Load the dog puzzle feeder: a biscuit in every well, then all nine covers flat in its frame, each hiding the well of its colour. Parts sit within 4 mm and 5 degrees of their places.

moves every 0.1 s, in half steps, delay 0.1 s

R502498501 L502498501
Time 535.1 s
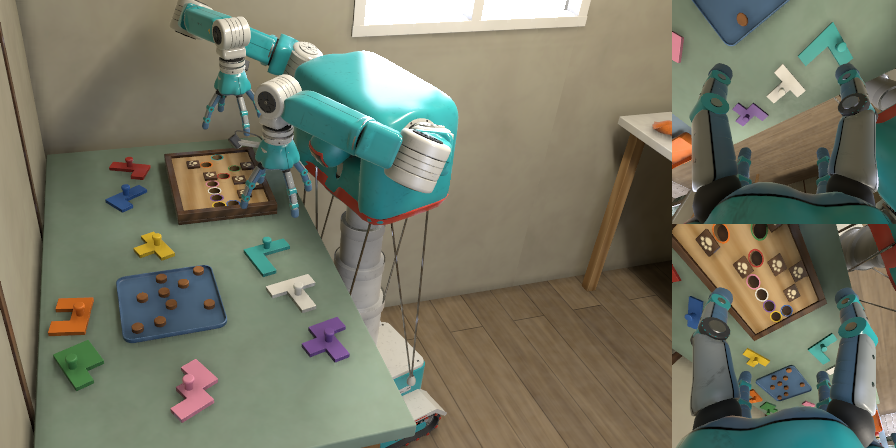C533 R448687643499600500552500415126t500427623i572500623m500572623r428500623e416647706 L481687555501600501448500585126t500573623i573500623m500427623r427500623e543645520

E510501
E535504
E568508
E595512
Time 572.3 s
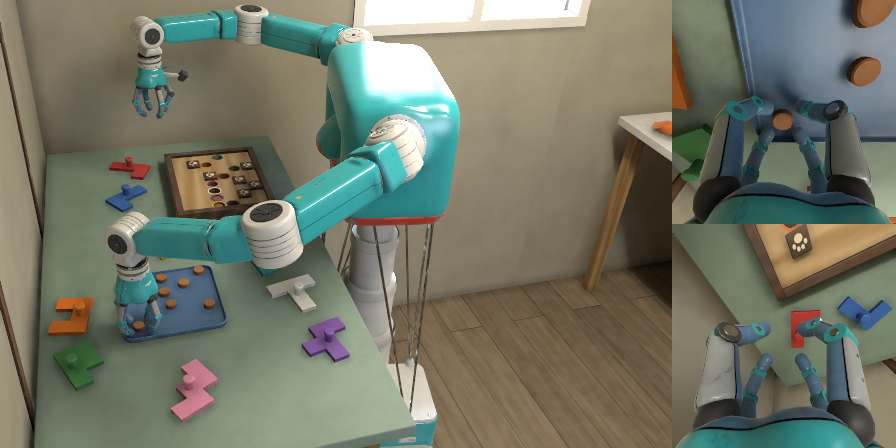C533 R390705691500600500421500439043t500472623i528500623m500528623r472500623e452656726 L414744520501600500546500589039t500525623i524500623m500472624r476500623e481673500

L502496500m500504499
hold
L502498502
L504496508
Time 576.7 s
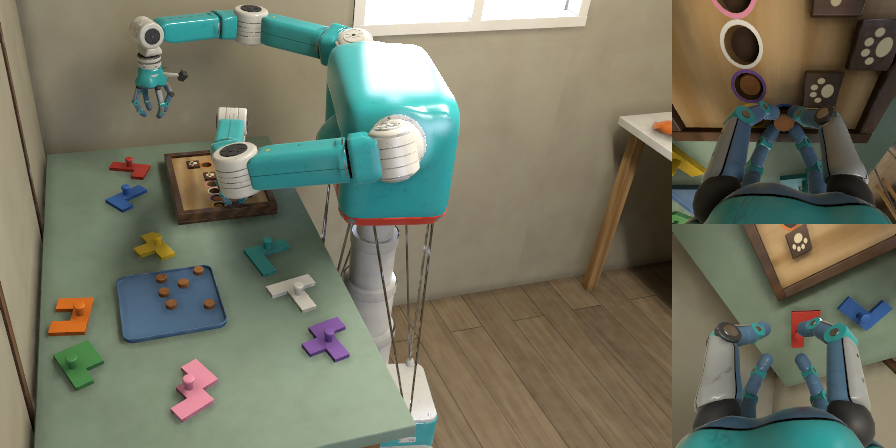C533 R390705691500600500421500439043t500472623i528500623m500528623r472500623e452656726 L449739634500600500547500588019t500515623i516500623m500483623r483500622e461677563

hold
Lt500489495i485500492m500517492r512500495
Lt500488493i483500490m500519490r514500493
Lt500494497i491500496m500510496r507500497
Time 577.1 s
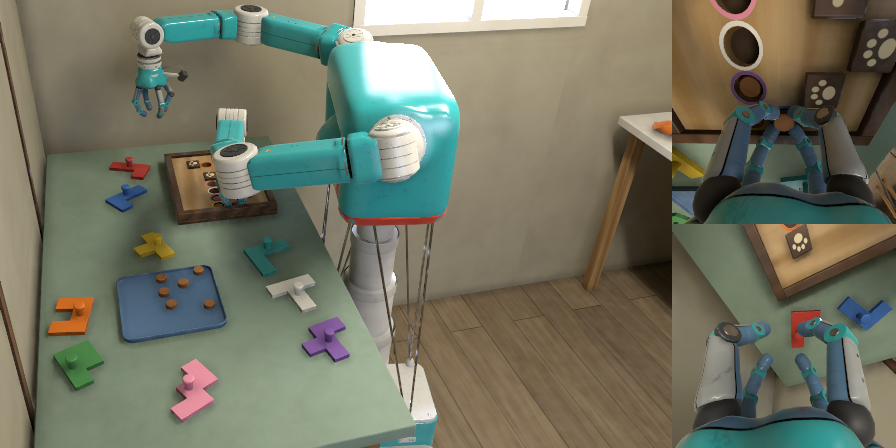C533 R390705691500600500421500439043t500472623i528500623m500528623r472500623e452656726 L449739634500600500548500588019t500515623i516500622m500483623r483500622e461678563

Lt500501500i500500501m500500501r501500500
Lt500502500i502500500m500498500r498500500
Lt500502500i503500500m500497500r497500500
L502494498t500503500i503500500m500496500r496500500
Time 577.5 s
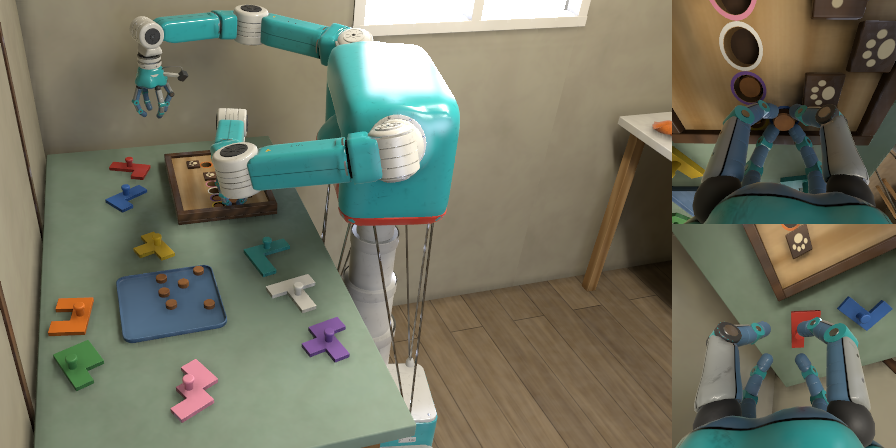C533 R390705691500600500421500439043t500472623i528500623m500528623r472500623e452656726 L449739634500600500548500588022t500518623i518500623m500483623r482500622e461678563

L502488498t500509500i508500500m500491500r491500500
L502474500t500513500i509500500m500487500r486500501
L504458500t500510500m500486500r485500501
L502440500m500493500r494500501
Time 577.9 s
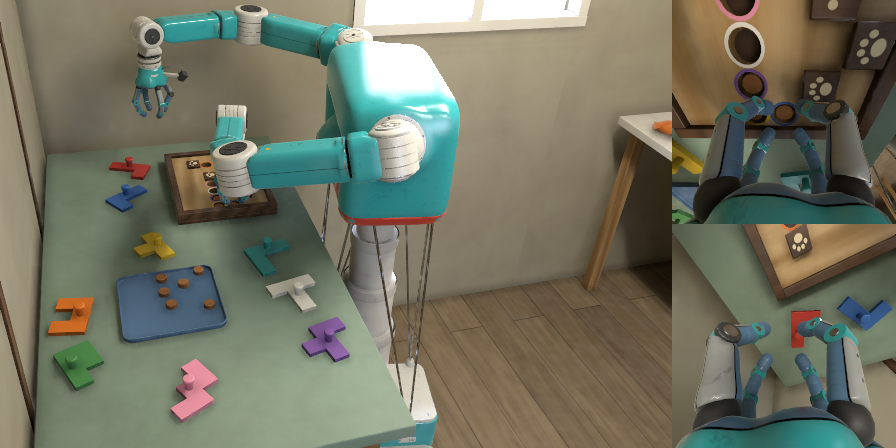C533 R390705691500600500421500439043t500472623i528500623m500528623r472500623e452656726 L449736634500600500548500588041t500528623i525500623m500474623r473500623e460676563

L502422500t500499500i502500500m500499500r501500500e494468498
L502420500t500499500m500502500r503500500
L502434500i501500500
L502456500
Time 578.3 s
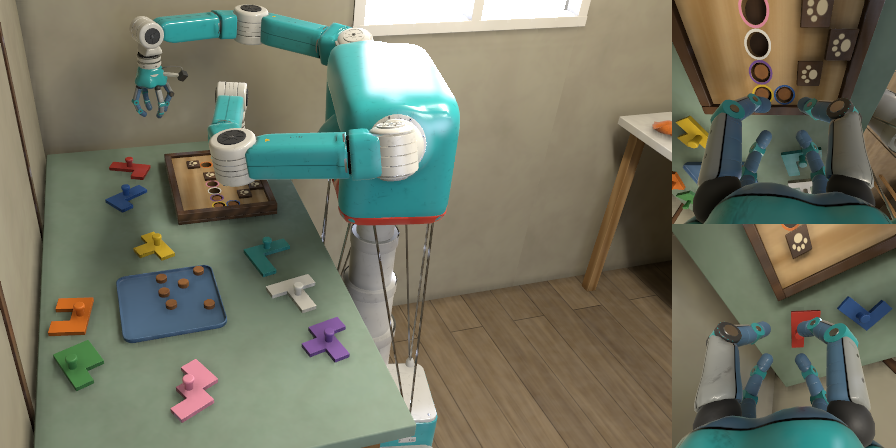C533 R390705691500600500421500439043t500472623i528500623m500528623r472500623e452656726 L449721634500600500548500588045t500529623i528500623m500470623r471500623e459670562

L502478500
hold
hold
hold
B496500500
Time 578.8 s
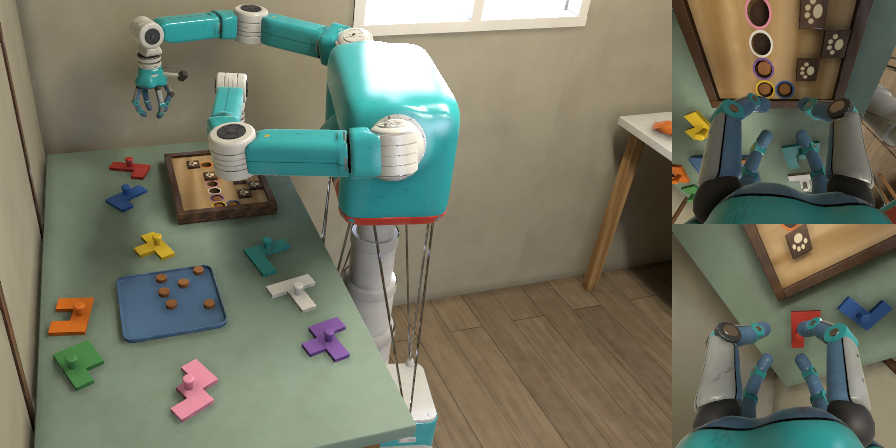C533 R390705691500600500421500439043t500472623i528500623m500528623r472500623e452656726 L449717633500600500548500588044t500529623i529500623m500471623r471500623e459666562

B486500500
R506494500 B472500500
B459500501
B449500501
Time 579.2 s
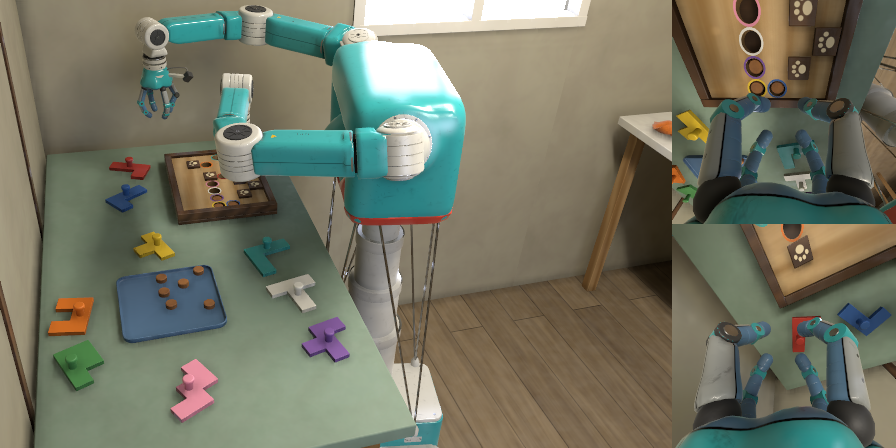C533 R396705691501600500421500439043t500472623i528500623m500528623r472500623e459656727 L455717634501600500548500588044t500529623i529500623m500471623r471500623e465666563

B443500501
B442500501
B446500501
B453500501
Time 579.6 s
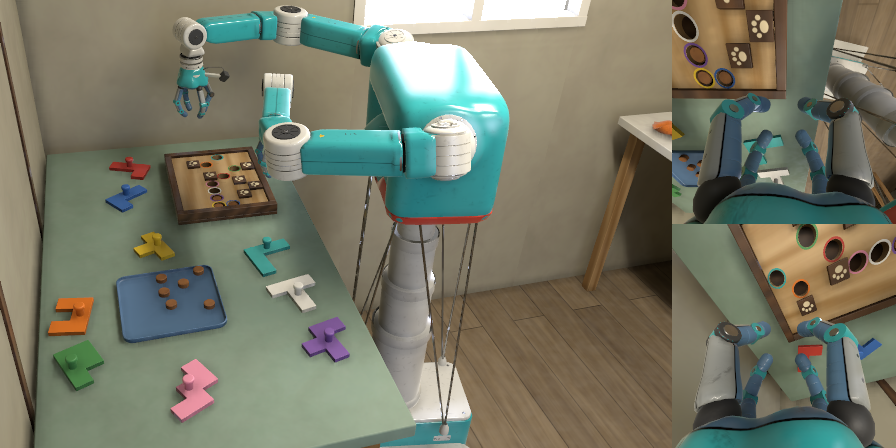C533 R420704693500600500421500439043t500472623i528500623m500528623r472500623e482656729 L479717636500600500548500588044t500529623i529500623m500471623r471500623e488666565

B464500501
B478500501
B491500503
B498500507
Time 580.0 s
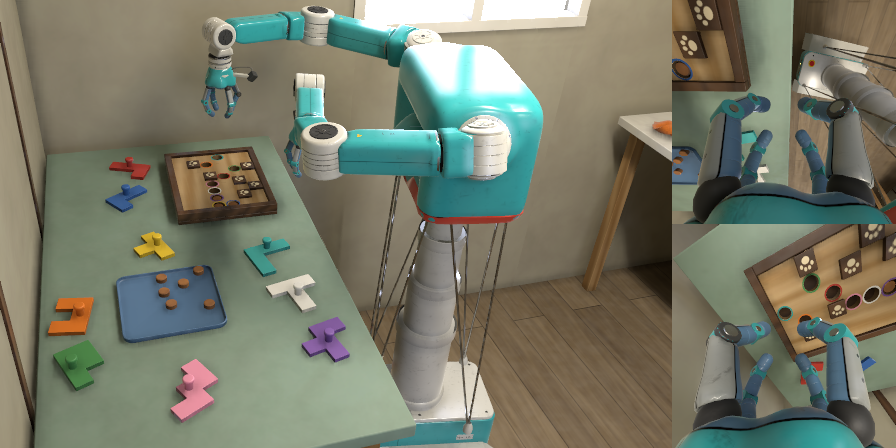C533 R436704695500600500421500439043t500472623i528500623m500528623r472500623e497656731 L495716638500600500548500588044t500529623i529500623m500471623r471500623e503666566

B500500515
B501500522
R506494498 B501501529
R500498498 B501502536
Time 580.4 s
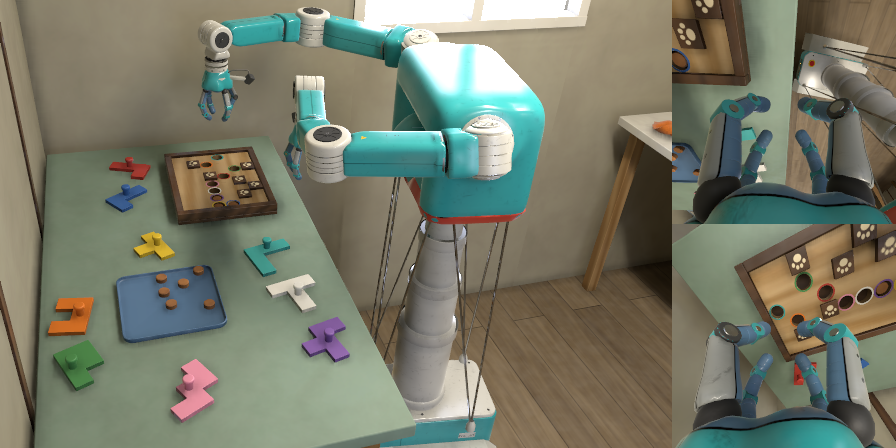C533 R433704689500600500423500436043t500472623i528500623m500528623r472500623e494656728 L494717635500600500544500590044t500529623i529500623m500471623r471500623e507666564

B501503544
B501504550
R500498498 B500506555
L500498498 B500508560
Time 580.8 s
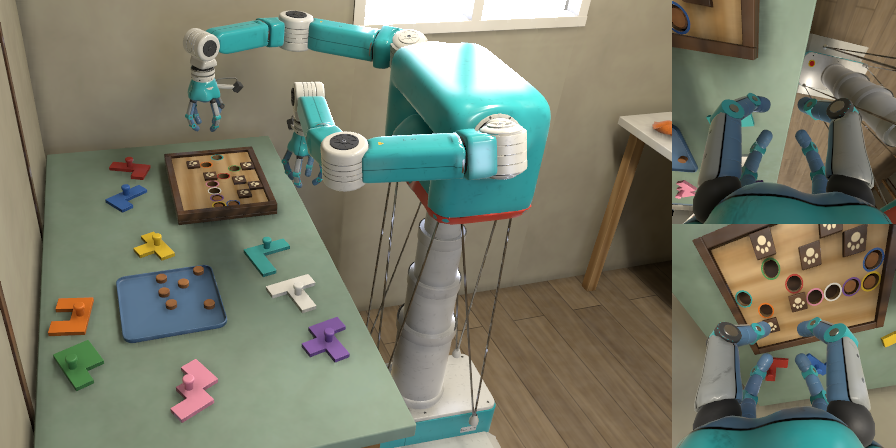C533 R426705671500600500432500427043t500472623i528500623m500528623r472500623e481656716 L494717624500600500532500595044t500529623i529500623m500471623r471500623e515666556

B500510565
R501496498 B500513568
B500515572
B500518576
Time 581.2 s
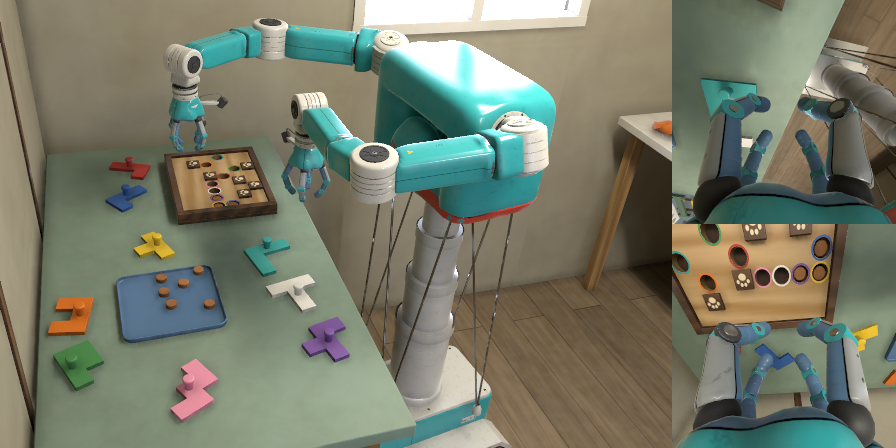C533 R420705641500600500447500415043t500472623i528500623m500528623r472500623e465656696 L495717608500600500513500599044t500529623i529500623m500471623r471500623e530666545

R501498498 B501521578
B502523579
L501498498 B502526579
B503529581
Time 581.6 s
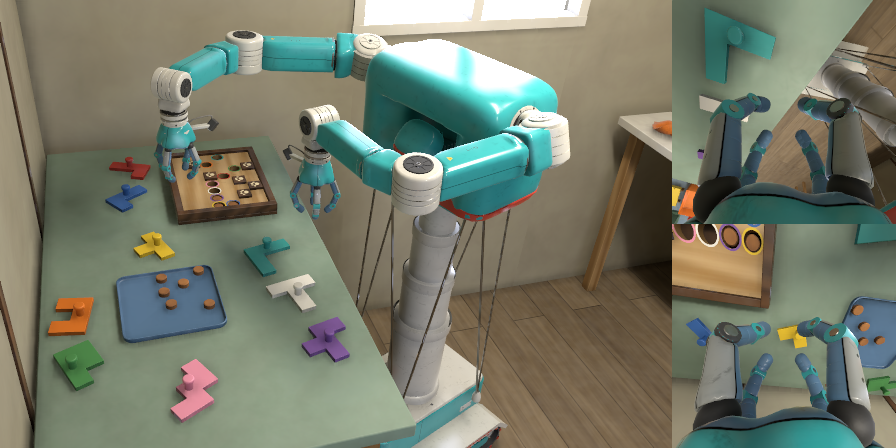C533 R420704604500600500469500405043t500472623i528500623m500528623r472500623e452656668 L501717590500600500490500599044t500529623i529500623m500471623r471500623e550666537

B505532580
B505535572
B505537562
B505540559
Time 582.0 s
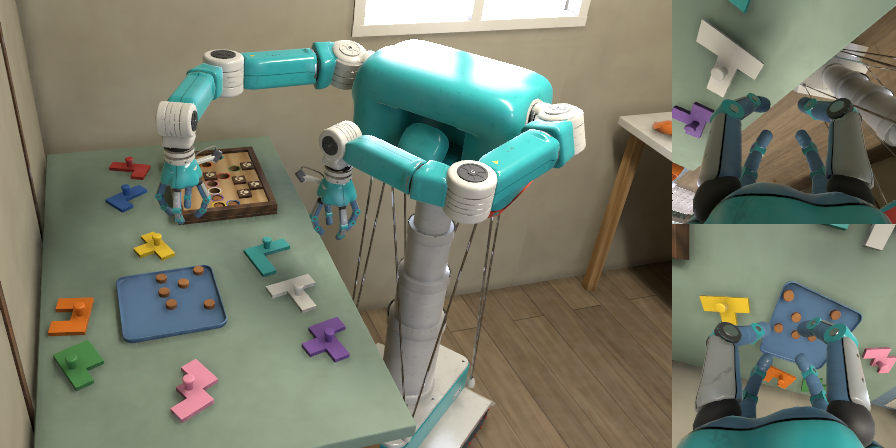C533 R431705562500600500496500400043t500472623i528500623m500528623r472500623e444656633 L513717571500600500463500593044t500529623i529500623m500471623r471500623e573666532

B504543552
B504546547
R500498504 B503548544
B503551536
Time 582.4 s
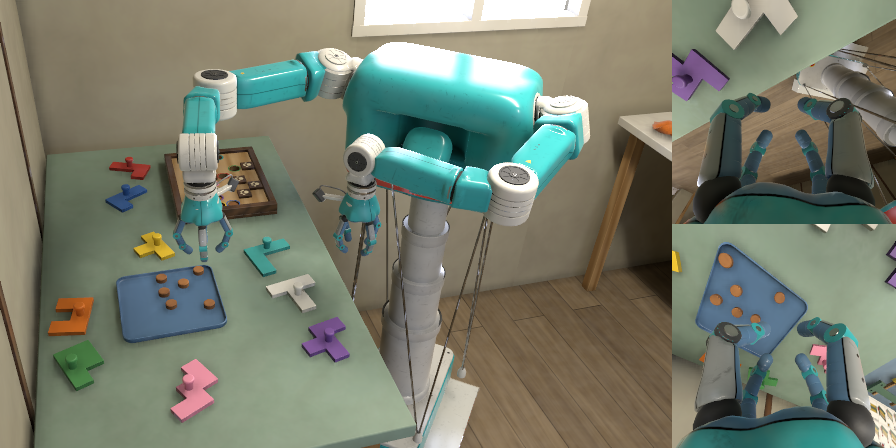C533 R447704530500600500517500402043t500472623i528500623m500528623r472500623e444656602 L525717557500600500444500583044t500529623i529500623m500471623r471500623e592666533

B502553531
B502555524
B501557519
R501496502 B500558510
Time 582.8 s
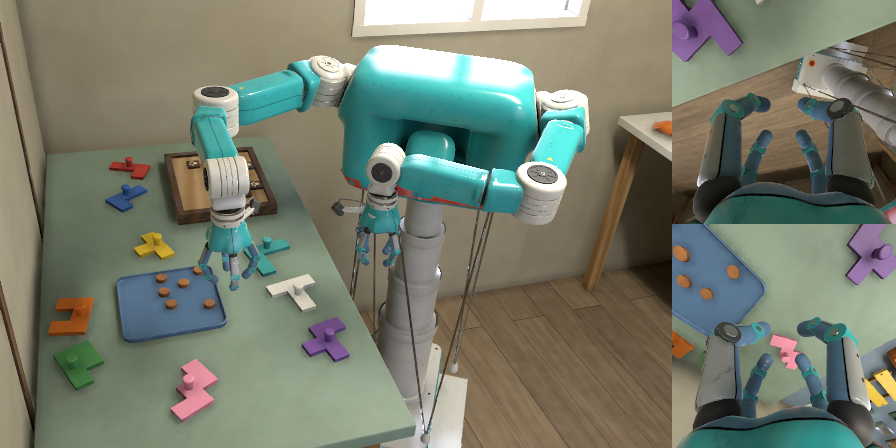C533 R462705510500600500532500405043t500472623i528500623m500528623r472500623e447656581 L534717548500600500432500573044t500529623i529500623m500471623r471500623e605666535

B499559505
B499560509
L501496504 B499560508
B503561497
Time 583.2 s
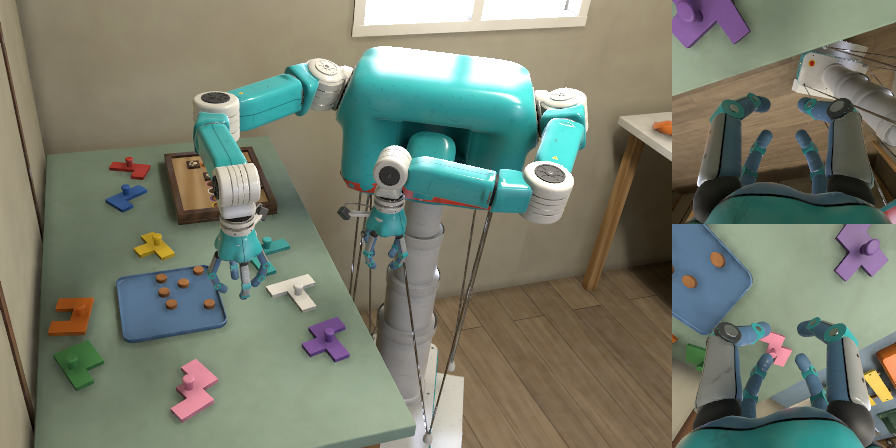C533 R466704505500600500537500407043t500472623i528500623m500528623r472500623e449656574 L537717546500600500429500570044t500529623i529500623m500471623r471500623e609666535

B511561491
R497498503 B523561483
B535561479
B544560478
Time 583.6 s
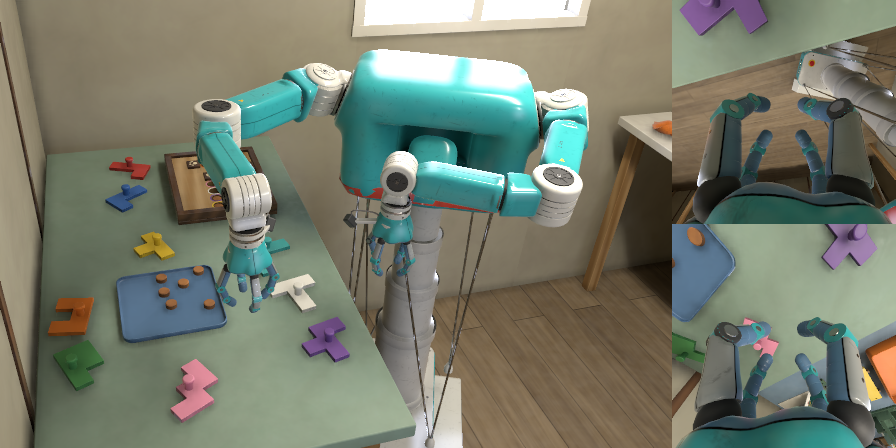C533 R469704495500600500540500408043t500472623i528500623m500528623r472500623e449656564 L539716539500600500426500567044t500529623i529500623m500471623r471500623e610666530

B552559478
B558558478
B561557477
B562555477
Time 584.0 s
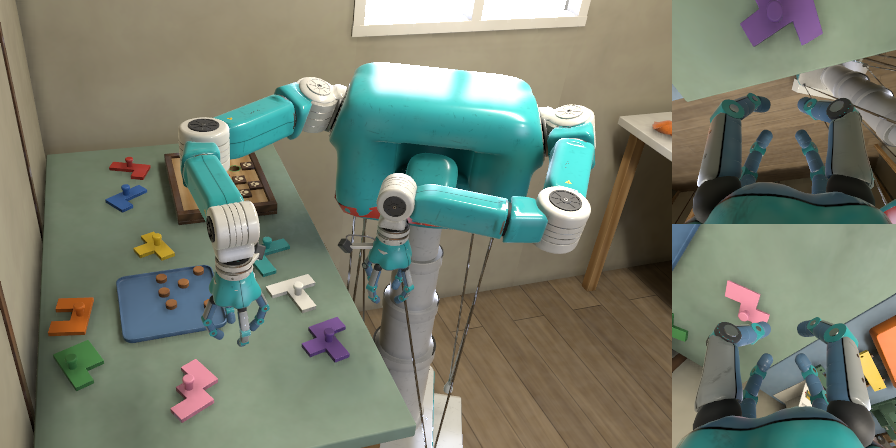C533 R466704472500600500540500408043t500472623i528500623m500528623r472500623e446656541 L536717516500600500426500567044t500529623i529500623m500471623r471500623e607666508

B561554477
B557553477
R499496504 B550553477
B541552476
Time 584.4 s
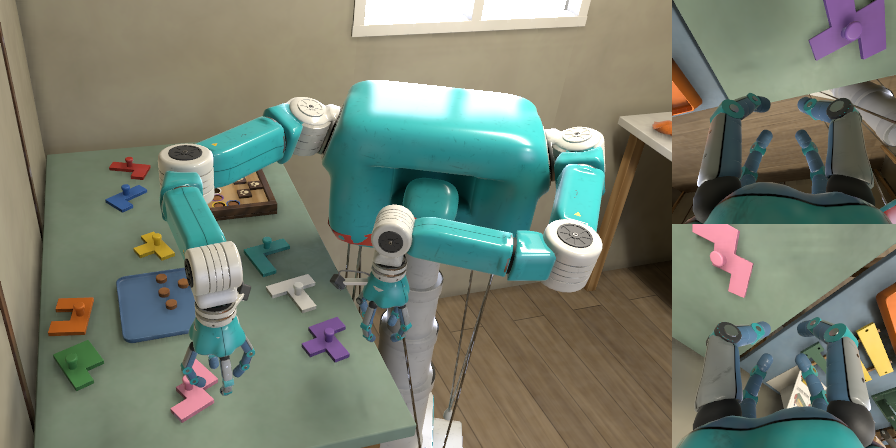C533 R462705446500600500540500408043t500472623i528500623m500528623r472500623e442656515 L532717489500600500426500567044t500529623i529500623m500471623r471500623e603666482

L499496506 B530552476
B518551476
B507551475
B501551470
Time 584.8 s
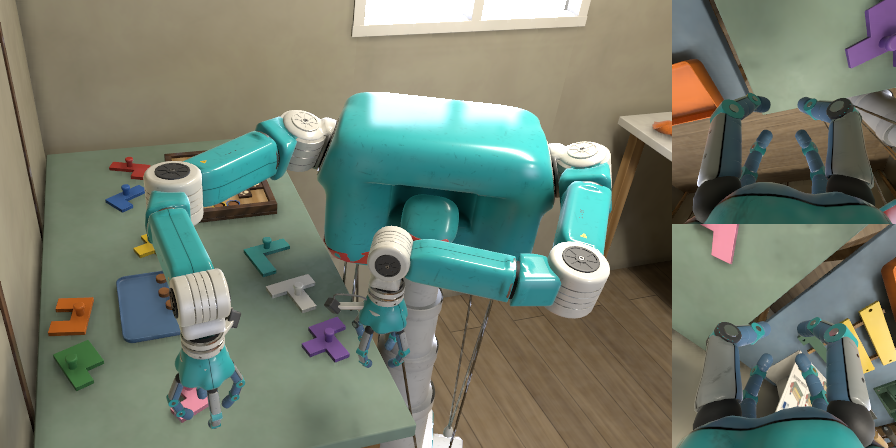C533 R460705432500600500540500408043t500472623i528500623m500528623r472500623e440656501 L530717476500600500426500567044t500529623i529500623m500471623r471500623e601666468

B498550471
B496548479
B496547478
B497546473
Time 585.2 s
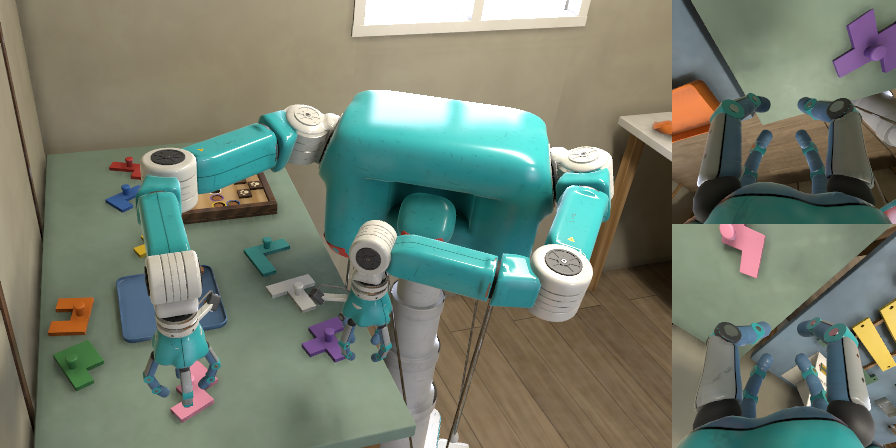C533 R449704444500600500530500405043t500472623i528500623m500528623r472500623e436656514 L522717480500600500433500575044t500529623i529500623m500471623r471500623e593666464

B497545460
R499496504 B497544445
R495496509 L497496508 B496540449
R502498499500500500500 B496537450
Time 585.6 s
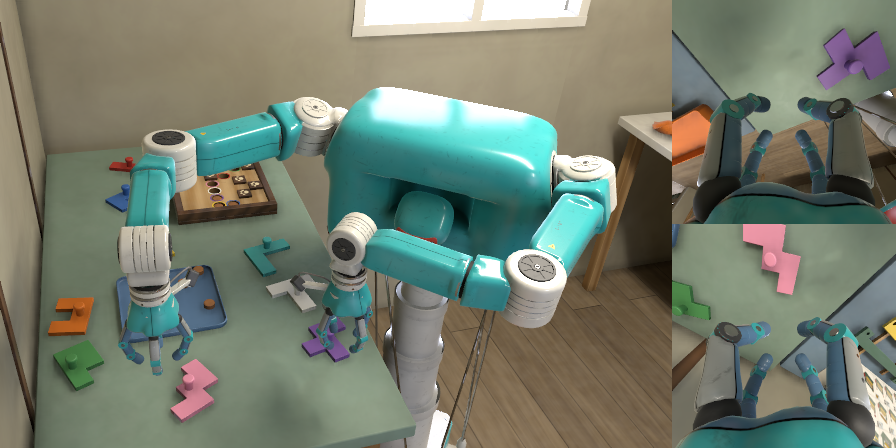C533 R435704462500600500516500401043t500472623i528500623m500528623r472500623e433656533 L513717487500600500445500583044t500529623i529500623m500471623r471500623e581666462

B497536438
B498534431
B498530432
B499527428
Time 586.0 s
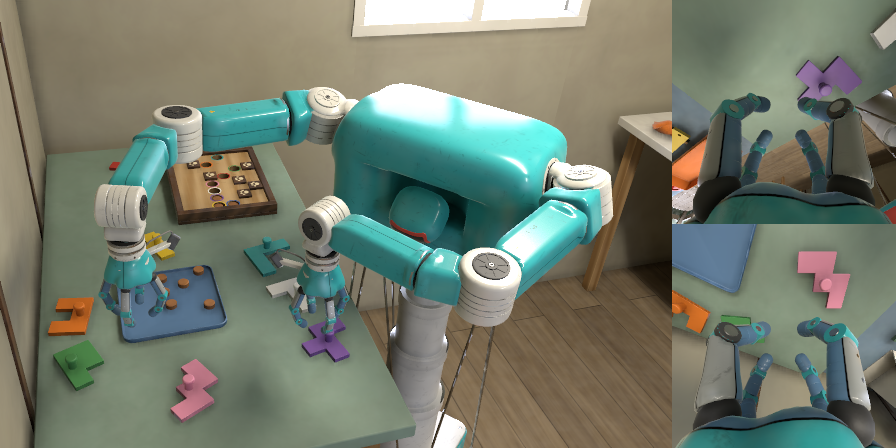C533 R420705490500600500496500400043t500472623i528500623m500528623r472500623e432656561 L502717499500600500462500593044t500529623i529500623m500471623r471500623e563666461

R500498500 L500498500 B499525424
B499523422
R500496506 B500519426
R503496500 B501516429
